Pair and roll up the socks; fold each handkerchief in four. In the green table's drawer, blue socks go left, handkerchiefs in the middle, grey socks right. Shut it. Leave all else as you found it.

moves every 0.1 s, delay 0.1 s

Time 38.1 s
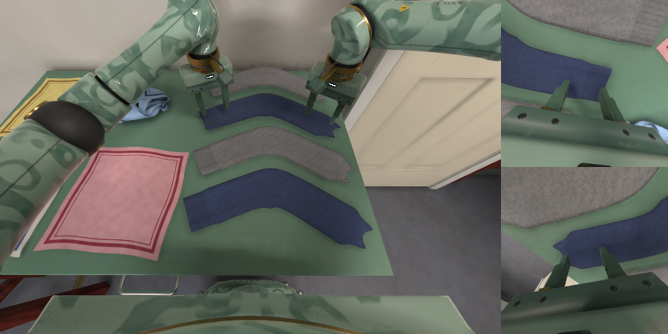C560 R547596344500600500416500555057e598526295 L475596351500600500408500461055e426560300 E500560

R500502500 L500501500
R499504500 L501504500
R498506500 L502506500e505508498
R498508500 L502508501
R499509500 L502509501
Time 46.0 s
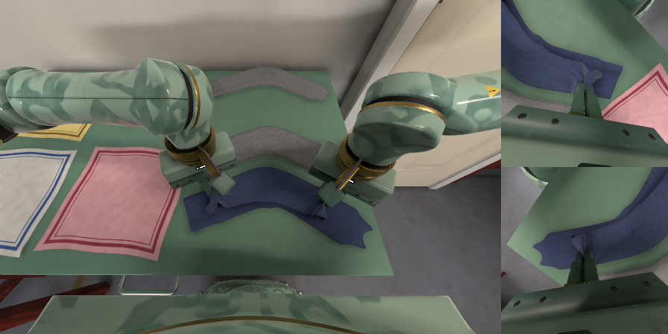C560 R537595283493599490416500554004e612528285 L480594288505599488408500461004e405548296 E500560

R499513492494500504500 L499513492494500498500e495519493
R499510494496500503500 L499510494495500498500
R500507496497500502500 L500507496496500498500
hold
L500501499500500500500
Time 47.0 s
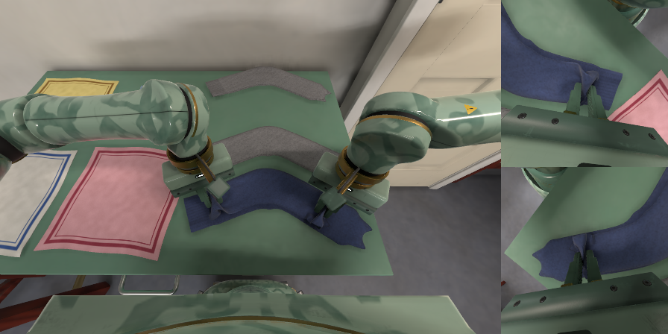C560 R538600280489598483416500555025e615532283 L479600285509598481408500461024e402555293 E500560

R505500496500500500510 L495500497500500500511
R504499496 L495500497
R504499496500500500510 L495500497500500500510
R505500496 L494499497
R505500497500500500510 L494499497500500500510
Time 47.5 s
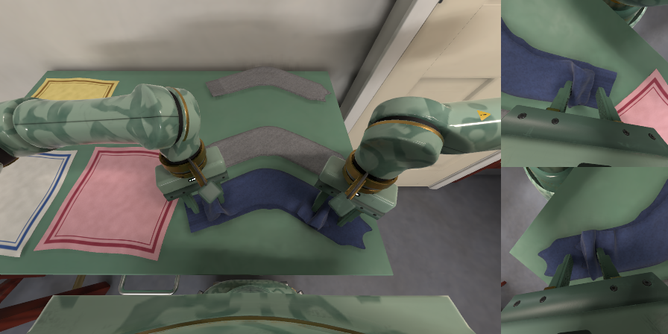C560 R541601278489598483416500555045e618533280 L476600284509598481408501461045e399555292 E500560

R505499497 L495499497
R504499497 L495500497
R503500497
hold
hold
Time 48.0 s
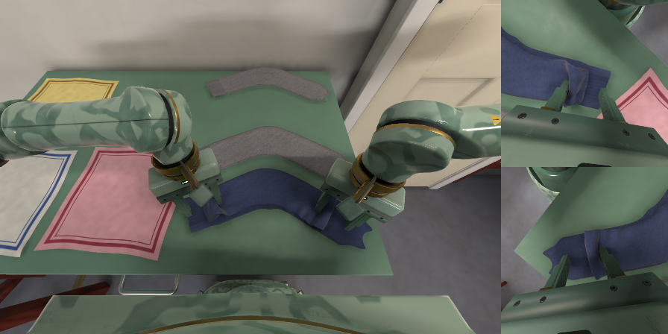C560 R542601277489598483416500555055e619533278 L474600283509598481408501461055e397555290 E500560

hold
R500494500 L500494500
R500488501 L500488500
R500483502 L500483501
R500480503 L500480502
R501481506501500499500 L500481504501500501500
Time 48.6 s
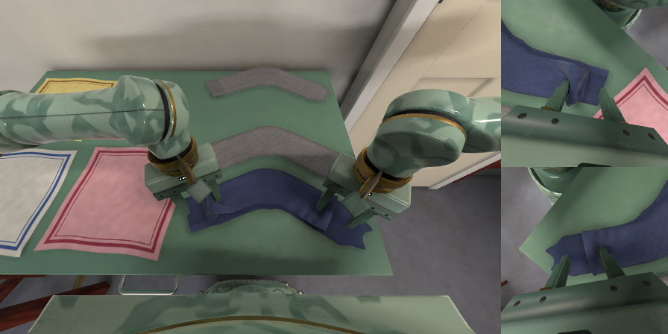C560 R542595278489598483416500555055e620529277 L474595283509598481408501461055e398549292 E500560

R501484510503500498495 L500483507503500502495
R501487518505500497500 L499486516505500502500e503488504
R502488528507500495492 L498488528507500503497e505490505
R502489539508500495500 L498490540508500504500e507489506
R503490546508500495496 L498491548509500504496e509490506
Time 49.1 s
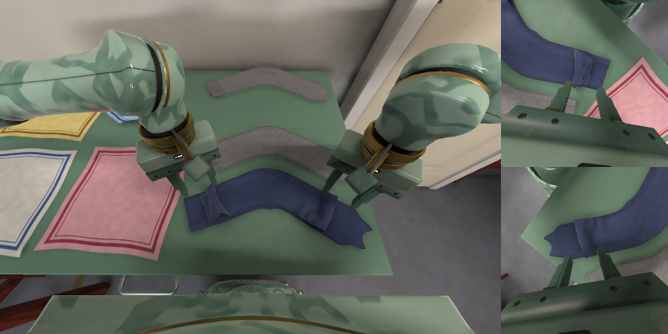C560 R543587288494599491416500555047e617523280 L474586293505599489408500461047e400542295 E500560

R503491551508500495500 L498492553509500504500e509493505
R502493553508500494497 L497493555510500504497e511496506
R503495551508500494500 L497495553510500504500e511499506
R503497549509499495500 L497497551510500503500e512502506
R503499544508499496500 L498499546509500503500e512504505
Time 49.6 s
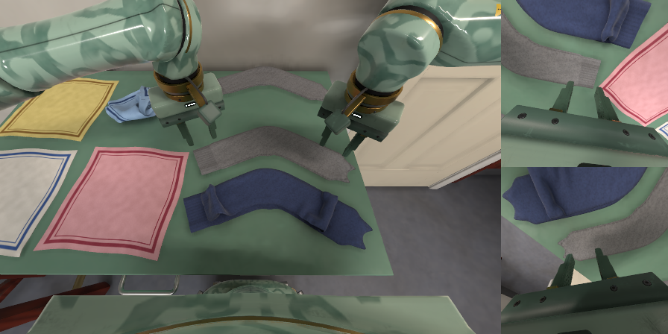C560 R545583315504600504416501555040e609517286 L473583321498600505408500461040e406540298 E500560

R502500541507500496500 L498501542509500504500e513507505
R502502540506500497500 L498502541509500504500
R502504540506500497500 L498504541509500503497
R503504539506500497500 L499505541510500503500
R502505538506500497497 L498505540510500503500
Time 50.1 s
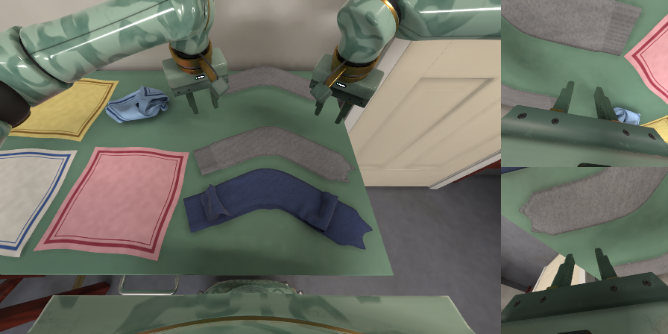C560 R546584337510598515416500555040e600517291 L472584344491598519408500461037e413544301 E500560

R502507538506500496500 L498506539510500504500
R502509538506500496500 L499508539509500504500
R503510537506500497500 L499510538509500503500e518515502
R503511536506499497500 L499511537510500503497
R502513536506499497500 L498513537510501504500
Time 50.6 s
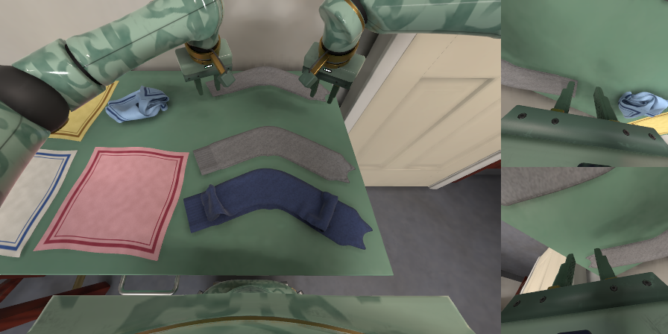C560 R548588358516596524416500555037e591521297 L471588365485593534408500461037e423550302 E500560

R502514535506500497500 L498513535509501504500
R502512529505500497500 L499512528508500503500
R501509519 L500509520506500502500
R500505509502500499500 L500504510504501501500
hold
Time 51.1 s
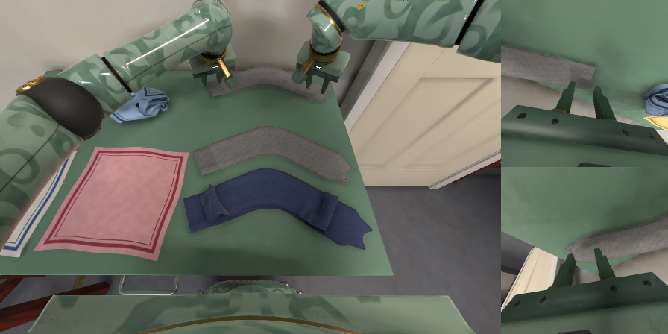C560 R549594372520593530416500555037e583526301 L470593380480587545408499461034e431552303 E500560

hold
hold
R500502501 L501502500
R500504501 L501503501
R500505502 L501505502
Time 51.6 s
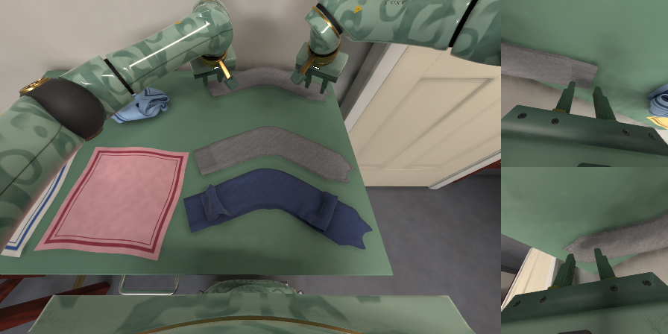C560 R548595373521593531416500555037e582527302 L470594380480587546408500461034e431553303 E500560

R501506503 L501506502
R501507503 L501507502
R501507503 L501507503
R501507503 L501507503
R501507503 L501507502
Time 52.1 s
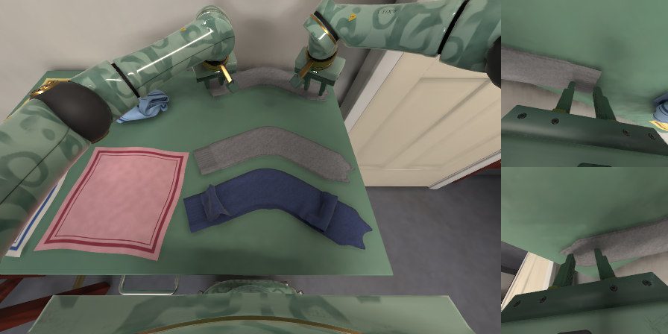C560 R549598375521593531416500555037e581529302 L471598382480587546408500461034e432554303 E500560

R501505503 L501505502
R500503502500499500497 L501503501
R500503500500499500490 L500503500
R500503500500500500500
R500503500500500500509
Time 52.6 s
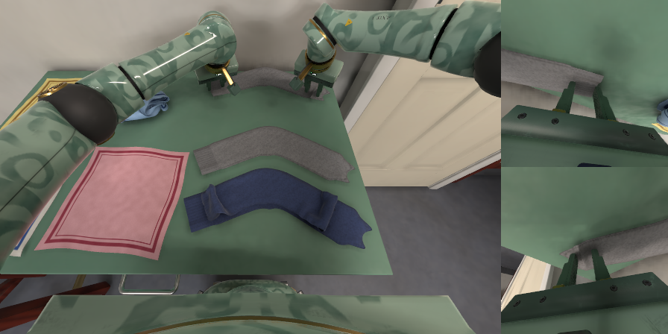C560 R549601376520593532416500554027e580531303 L471600383480587546408500461034e434555303 E500560

hold
hold
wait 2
R500502500500500500493 L501502501500500499493
R499502501500500500490 L502502501500500499490
R498503501 L503502501
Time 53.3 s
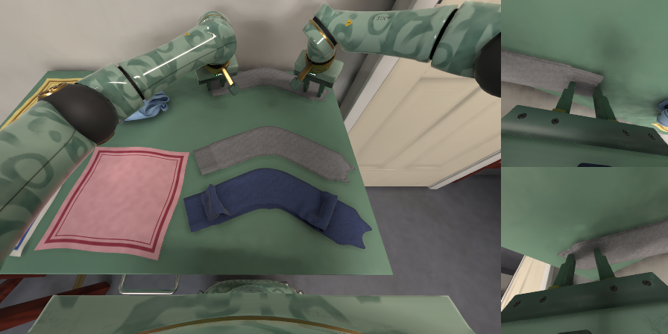C560 R549600377520592532416499554026e580531303 L471600383481586546408500461024e434555303 E500560

R497503501499500500495 L503502501499500500496
R497503501 L503502501
R497502502500500500496 L503502501500500499495
L503502501
R498503501500500500495 L503502501500500500496
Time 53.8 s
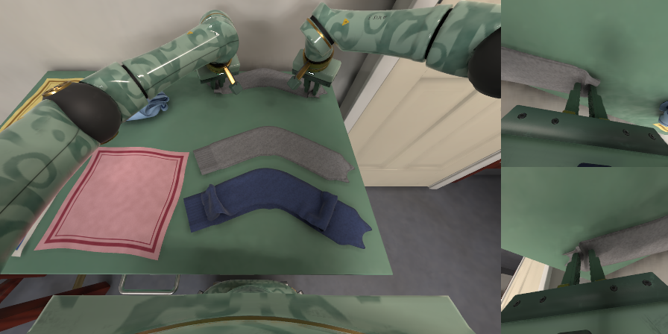C560 R548600377520593532416500554017e578532303 L472600384481587546408500461016e436554303 E500560

R497503502 L503502501
R497503502499500500494 L503502501500500500494
R496503502499500500494 L503502502500500499494
R497502502 L504502502
R498502501
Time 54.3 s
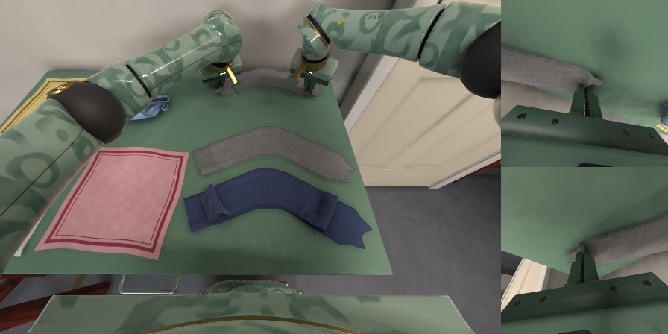C560 R546601378521593532416500555004e576532304 L474600385481587546408500461004e438554304 E500560

hold
hold
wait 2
R499495498 L500495499499500500500
R498486496 L501486496
R498475492499500501500 L501475492499500499500
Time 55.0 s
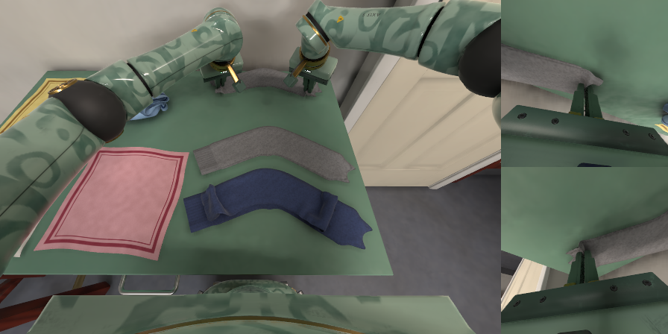C560 R545598377520593531416500555004e576530303 L475597384481587545408500461004e438553303 E500560

R499470488 L500470487498500499500
R499473484498500501500 L499473484
R498479481 L500478482498500499500
R498485477497500502500 L500485477495500498500e486493500
R499489471495500503500 L500490471493499497500e485494500
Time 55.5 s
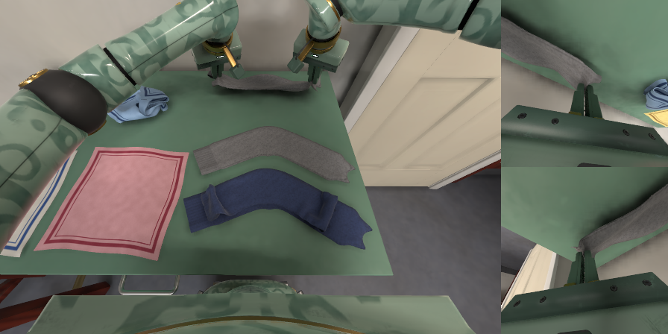C560 R544586369518594529416500554004e583521300 L475585375483589542408501462004e431549304 E500560

R499492465495500503500 L500492464492499497500
R499493459495501503500 L500493458491500497500
R499494455495501503500 L500494454491500497500
R500495453495500503500 L499495452491500497500
R500496453495500503500 L499496453491500497500
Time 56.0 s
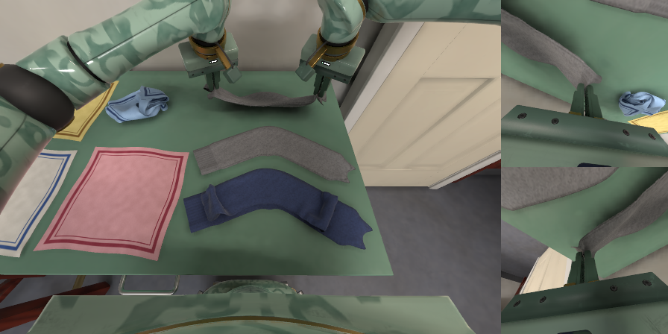C560 R544582347513597521416499554004e595516294 L475582353489595529408501461004e419546302 E500560

R500497455494500503500 L499497454491500497500
R500500459494500503500 L499500458491500497500
R500503462494500503500 L499503462491500497500
R499508465494500503500 L500508465491499497500e489502496
R499513467494500503500 L500513466491499497500
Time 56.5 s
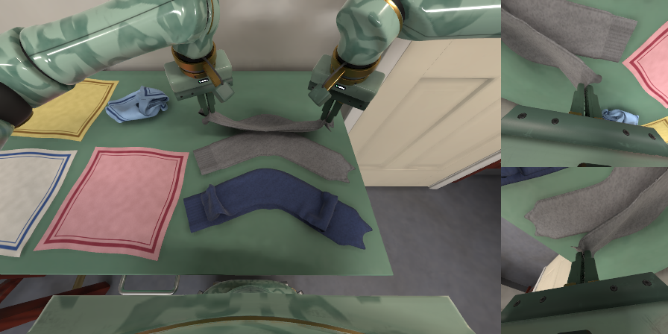C560 R544583326507599512416500554004e604516289 L475583332494599516408501461004e411543300 E500560

R500516471495501503500 L500516470491500497500
R500517476495501503500 L500517475492500497500
R500517480495500503500 L500517480494500498500
R501517484496500502500 L501517484495500498500
R501517487496500502500 L501516487496500498500
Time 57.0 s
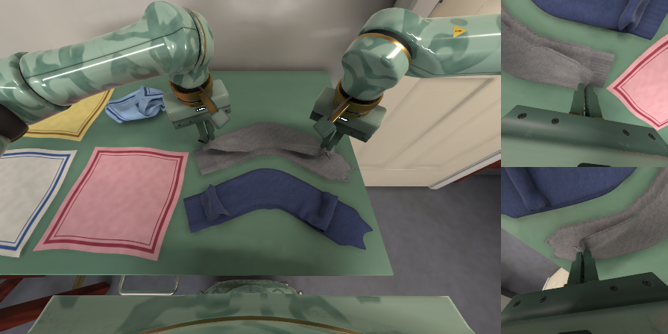C560 R544592314502600504416500555004e609522287 L475592320499600503408500461004e407549297 E500560

R500516490497500502500 L500515490497500499500e498515495
R499514491498500502500 L500515491497500499500
R500512492 L500513492
R500510495 L499509495
R500507497 L500506497
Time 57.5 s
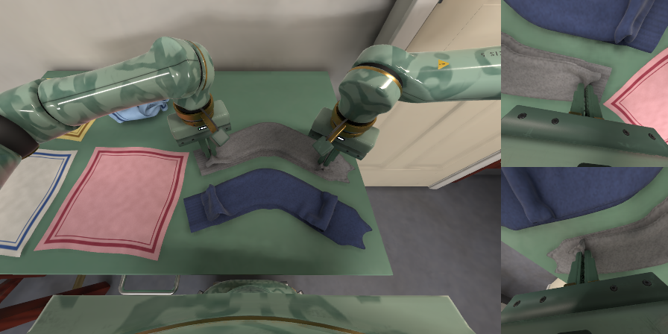C560 R544600310500600501416500555004e610527286 L475599316500600499408500461004e406555295 E500560

hold
L500501499
R500500499
hold
L500500499
R501500498 L499500498
R502499496 L498499497
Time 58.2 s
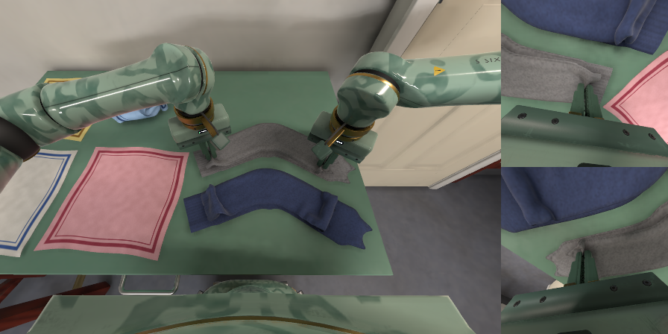C560 R544601310500600501416500555004e610527286 L475600315501600500408500461004e405556295 E500560

R503499495 L497499495
R503500495 L497500495
R502502496 L498502497
R501503498 L499503498
L500502499
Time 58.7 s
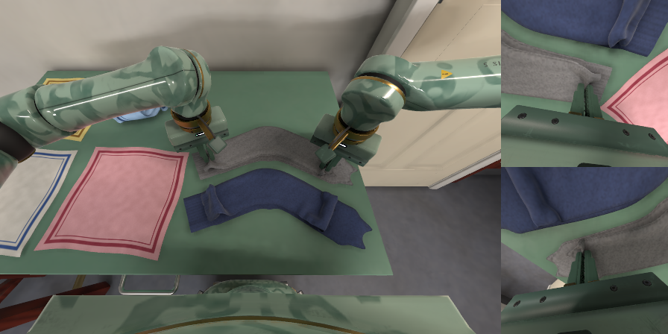C560 R545601308500600501416500555004e612528285 L474601314501600500408500461004e404556294 E500560

hold
R500501499
hold
R501501499499500500510 L500501499500500500510
R502501498 L498501498
R504501497500500500508 L495500497500500500508
R504501496 L495500497
